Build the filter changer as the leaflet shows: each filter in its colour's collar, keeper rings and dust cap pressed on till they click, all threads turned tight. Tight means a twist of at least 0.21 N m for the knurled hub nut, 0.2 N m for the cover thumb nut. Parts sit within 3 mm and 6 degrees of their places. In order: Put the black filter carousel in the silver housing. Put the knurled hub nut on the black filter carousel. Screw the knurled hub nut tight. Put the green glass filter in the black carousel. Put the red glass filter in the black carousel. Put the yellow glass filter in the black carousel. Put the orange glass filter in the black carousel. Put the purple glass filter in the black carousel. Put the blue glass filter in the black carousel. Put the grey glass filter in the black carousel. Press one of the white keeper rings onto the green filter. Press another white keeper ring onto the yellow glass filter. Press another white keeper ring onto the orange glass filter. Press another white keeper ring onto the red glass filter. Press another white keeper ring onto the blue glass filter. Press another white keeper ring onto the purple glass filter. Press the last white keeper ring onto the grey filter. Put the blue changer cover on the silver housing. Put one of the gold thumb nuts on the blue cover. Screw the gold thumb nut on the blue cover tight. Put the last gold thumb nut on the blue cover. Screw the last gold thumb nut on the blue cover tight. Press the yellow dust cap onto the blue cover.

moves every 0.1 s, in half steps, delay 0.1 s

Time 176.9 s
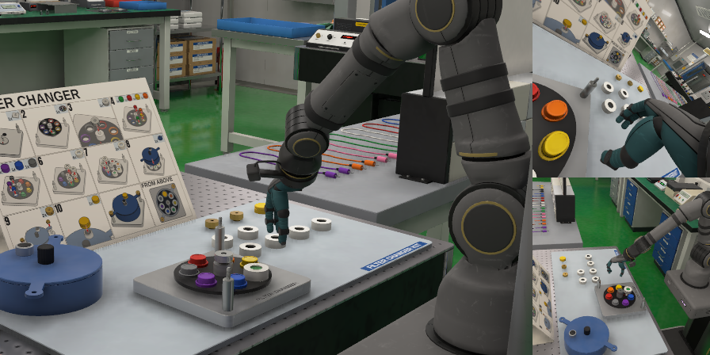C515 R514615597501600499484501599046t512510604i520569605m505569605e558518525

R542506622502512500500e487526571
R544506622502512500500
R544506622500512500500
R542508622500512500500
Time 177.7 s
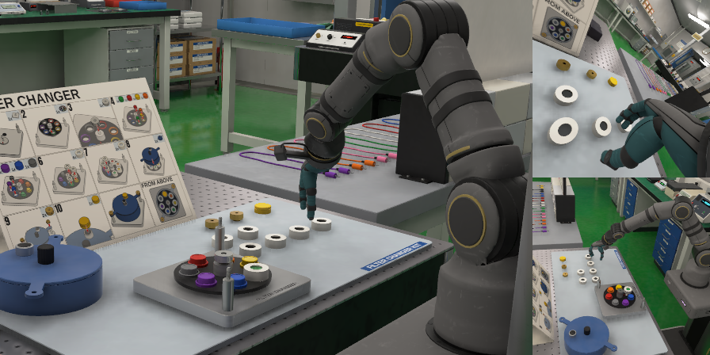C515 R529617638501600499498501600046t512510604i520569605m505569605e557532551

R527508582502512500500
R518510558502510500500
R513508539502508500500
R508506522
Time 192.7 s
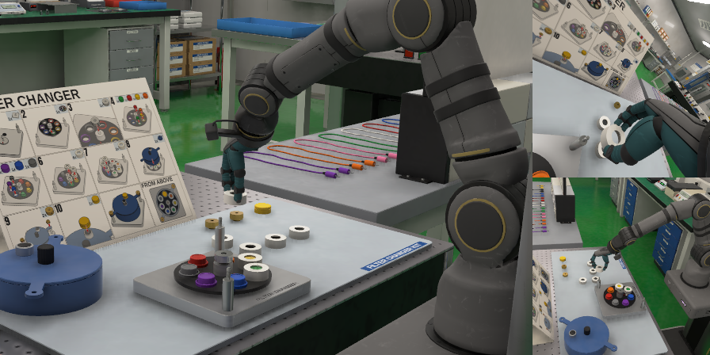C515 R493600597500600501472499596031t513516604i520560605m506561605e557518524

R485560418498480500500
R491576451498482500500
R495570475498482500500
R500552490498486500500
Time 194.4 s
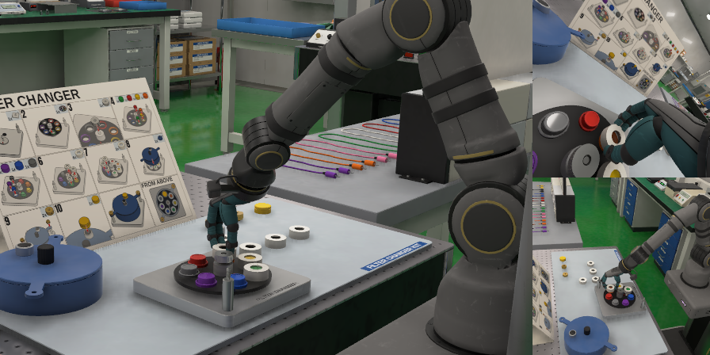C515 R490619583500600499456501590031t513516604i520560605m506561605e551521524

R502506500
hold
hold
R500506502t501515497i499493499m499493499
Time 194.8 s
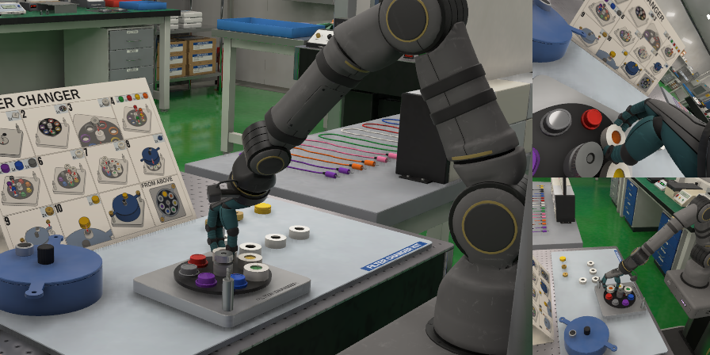C515 R490620583500600499456500590031t513516605i520560605m506561605e551521524

R500512502t502527492i498488497m499488496
R500516502t503537486i498482495m499483494
R500520502t504537485
R502522502t504537485i498482495m500483494
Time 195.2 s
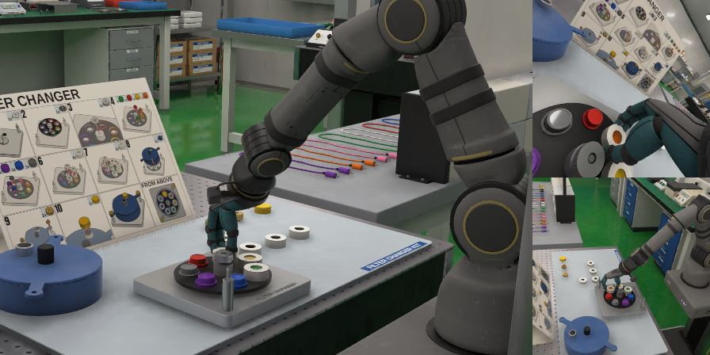C515 R490620583500600500456500590029t513517604i521558605m505559604e550521524

R500524502
hold
R499520504
R499512504
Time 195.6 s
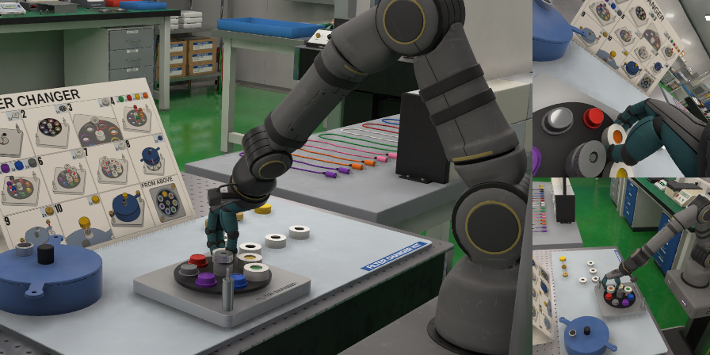C515 R490621583499600500456500590029t513517604i521558605m505559604e549521524

R499504504
R499498504
R500492502
R502492502
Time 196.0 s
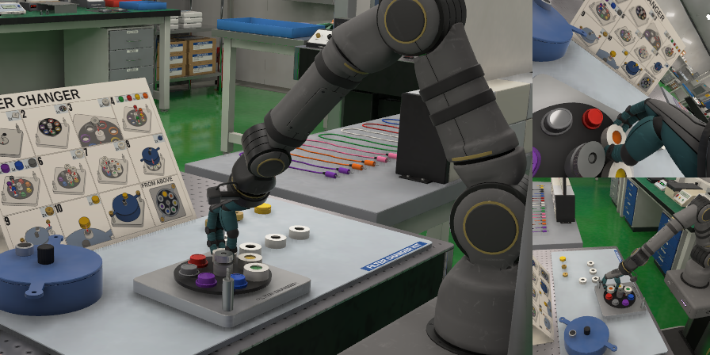C515 R490620583500600499456500590029t513517605i521558605m505559605e550521524

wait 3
R500498502t501520495i498491498m500491497
R500500502t499500500i500499500m500499500
Rt500499500i500501500m500501500
R500498502t500499500i500502500m500502500
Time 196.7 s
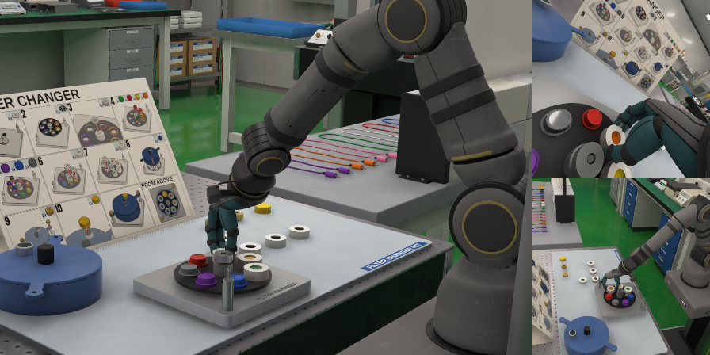C515 R490620583500600500456500590033t513514605i521559606m505560605e550521524

Rt500499500i500502500m500502500
R502496502i500503500m500503500
R502492502t500494499i500507500m500508500
R502486500t500495499i499507500m500506500
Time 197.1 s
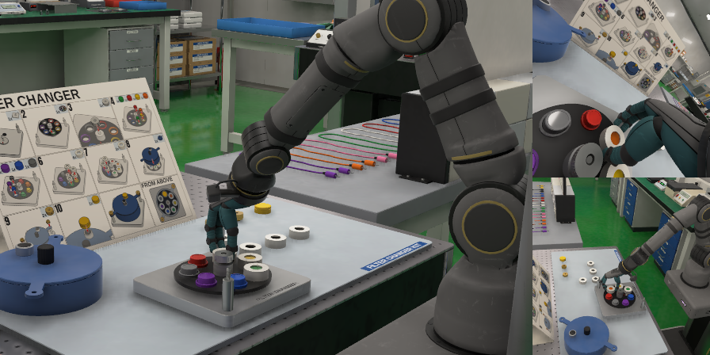C515 R490619583500600500456500590039t513512605i521562606m505564605e551521524

R500476500t499497500i499505500m500503500
R500466500t499500500i499503500m500501500
R499450504500492500500m500501500
R500434508500486500500
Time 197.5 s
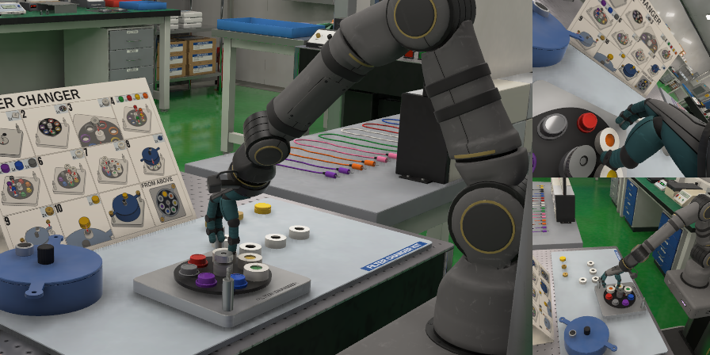C515 R490614583500600499455501589046t513509604i520568606m505568605e554519524

R500414524502480500500t500501500
R498406544500480500500
R496434577500478500500
R493476601500478500500
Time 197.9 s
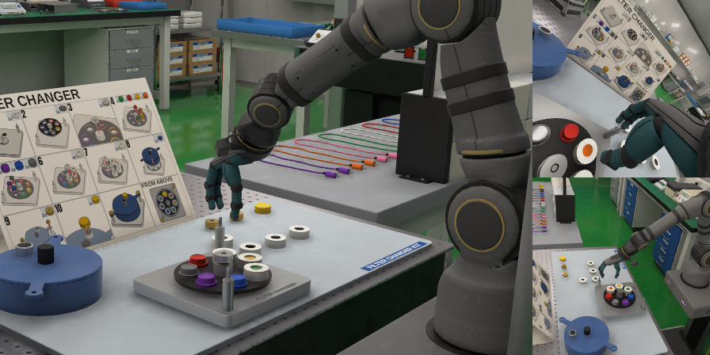C515 R490600589500600500445500584046t513510604i520568606m505568605e560517524

R493526615500478500500
R495554615500478500500
R496570609502478500500
R495574605502478500500
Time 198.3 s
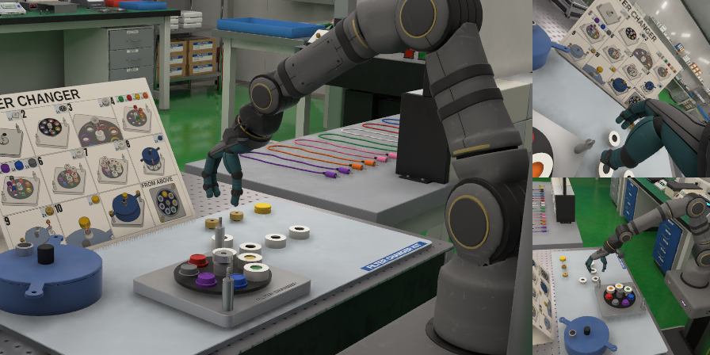C515 R489606608500600499435501576046t513510604i520568606m505568605e557524540

R496568589502478500500
R497558571502478500500
R499544549502480500500
R498532532502484500500
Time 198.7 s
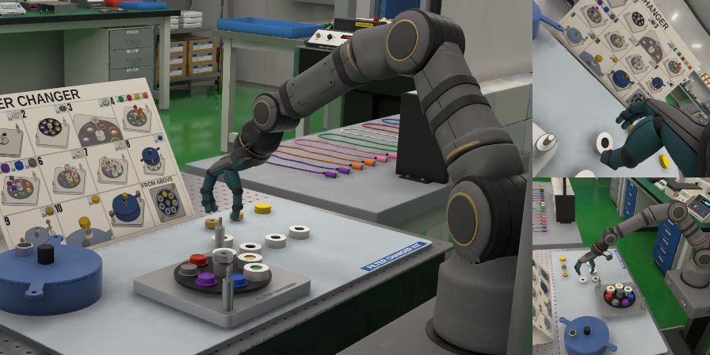C515 R488617621501600500426500567046t513510604i520568606m505568605e557535554

R499518516
R499510506
hold
hold
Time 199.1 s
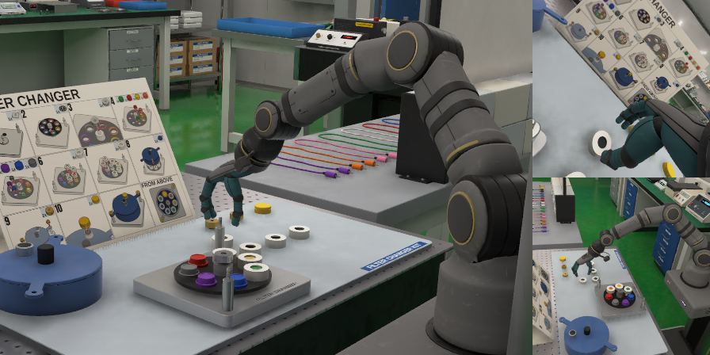C515 R488619624500600500423500564046t513510604i520568606m505568605e558538557

hold
R500516500
R502532498
R502544498498498500500
R502542500t500503500i500497500m500497500
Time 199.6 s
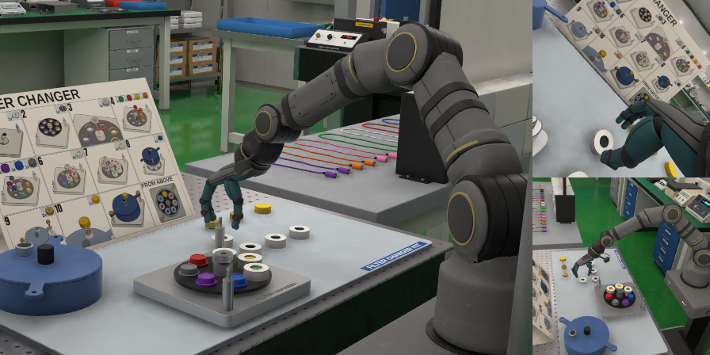C515 R488622623500600500423500564046t513510604i520568606m505568605e558539558

R500532500t500505500i500495500m500495500
R500522500t500505500
Rt500505500i500494500m500495500
Rt500504500i500494500m500495500
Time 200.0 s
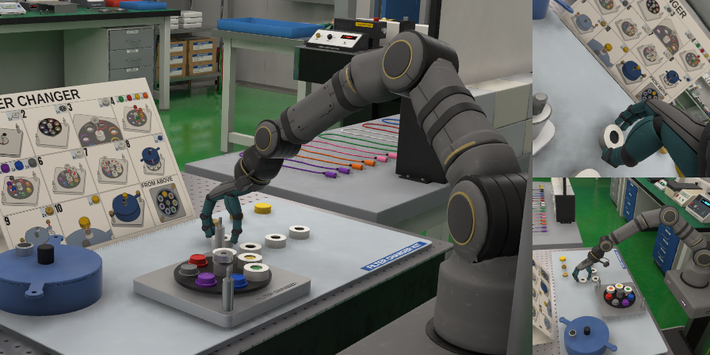C515 R488628623500600500423501563037t513514604i520564606m505564605e557542560

Rt500504500i500494500m500495500
Rt500501500i500498500m500499500
Rt500505499i500498499m500499499
Rt501510499i499496499m500497499
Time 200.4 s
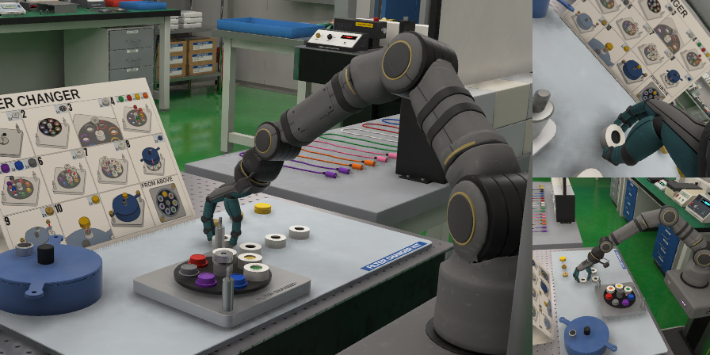C515 R488628623500600500423501563034t513515605i520560606m505561606e557542560

Rt501512498i499495499m500495499
R500496500m500495499
R500484500t500508499
R500468500
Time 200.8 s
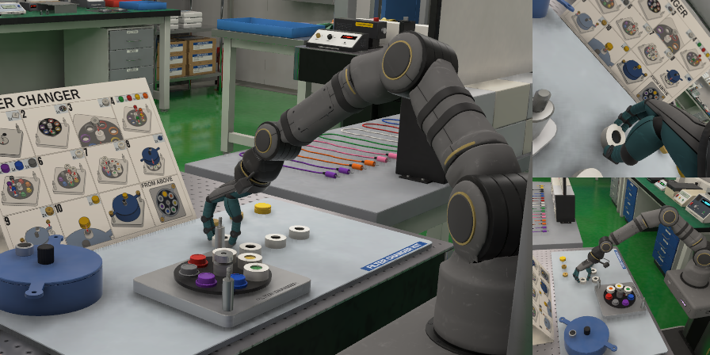C515 R488627623501600500423501563032t513516604i520560606m505561606e557541560

R501450496500494500500
R498434491500486502500
R495416473500480500500
R492402454500480500500
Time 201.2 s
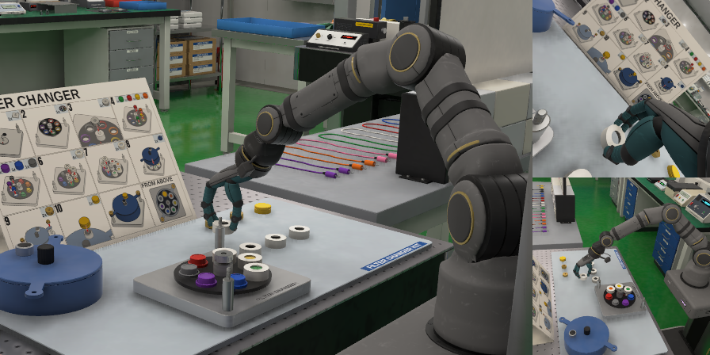C515 R488617622500600500419500558032t512516605i520560606m505561605e561537558

R487408426500480500500
R483424405500478500500t501510498i500495499e530448451
R480450388500478500500t501511498m500495498
R478472380500478500500t501512498i499494499m500494498
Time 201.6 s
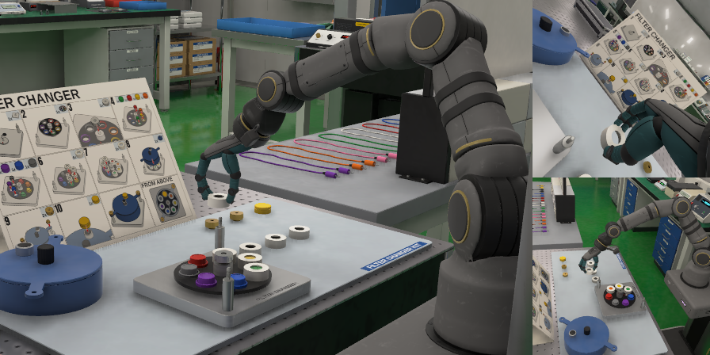C515 R486604608500600501412500548031t513516605i520560606m505561605e565528549

R477494374498478500500
R477510376498478500500
R480532388498478500500
R484548410498480500500
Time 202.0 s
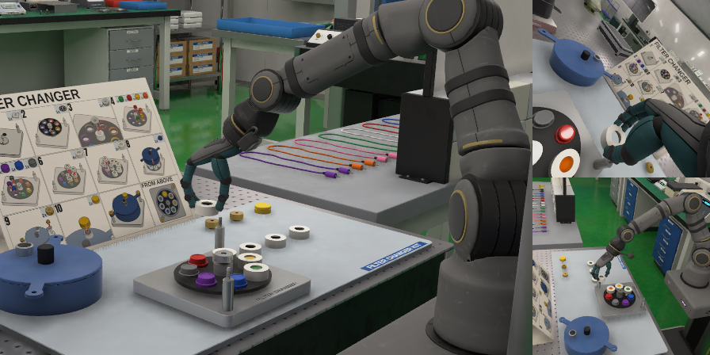C515 R482604586500600501407500536031t513516605i520560606m505560605e566523541

R489556439498480500500
R492554464498480500500t501510498i500495499m500495499
R495544483500482500500t501508499i500496499m500496499
R499534494500486500500
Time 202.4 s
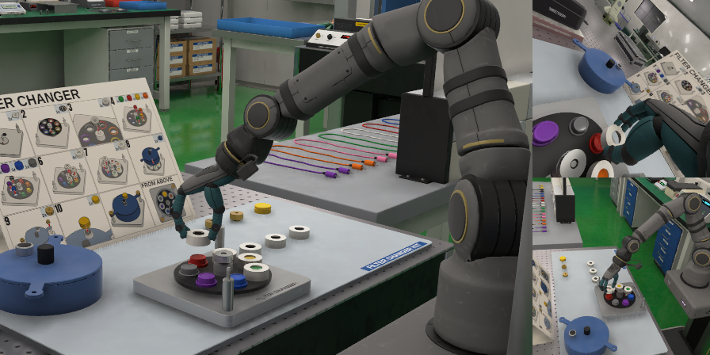C515 R480613578500600500403500525031t513516605i520560606m505561605e566525544

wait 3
R500500500
hold
hold
R500502502
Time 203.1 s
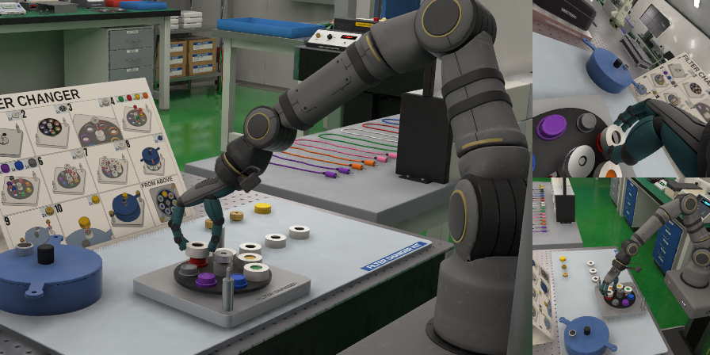C515 R480616578500600500402500522032t513516605i520559605m505560605e566526546

R500504502
R500510502
R500514500
R500518500
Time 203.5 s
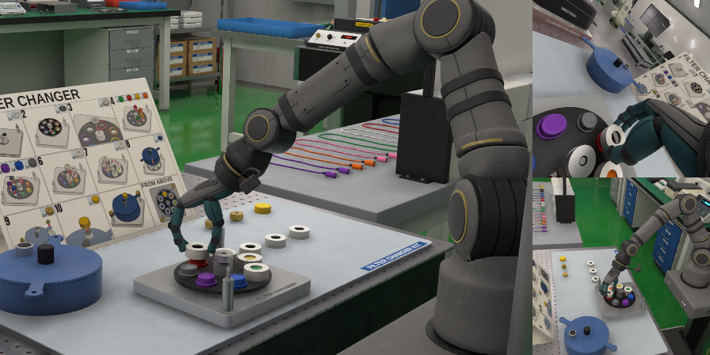C515 R480617578500600500402500522032t513516605i520559605m505560605e565527547

R500516500
R500514500
hold
R502506502
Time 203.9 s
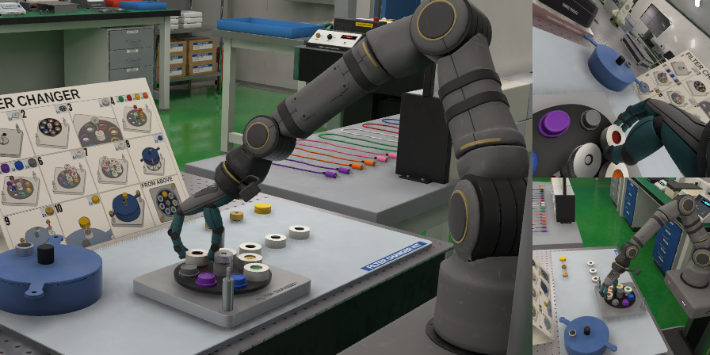C515 R480620577500600500402500522031t513515605i520559605m505560605e564527548

Rt501509498m500497499
R500502502t501511498
Rt501512498i499495499m500496499
Rt501513498
R500502502t501516497i499493499m500494499
R500508502t502527492i498487497m500488497
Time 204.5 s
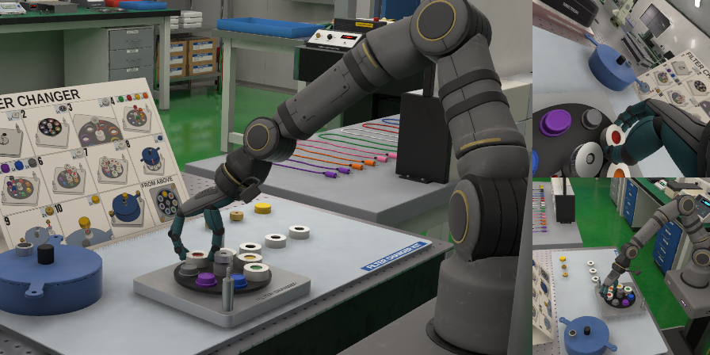C515 R480620578500600500402500522031t513516605i520559605m505560605e564527548

R500512502t504537485i498482494m500483494
R500518502
R500520502t503538484i497482494m499483493
R500524502
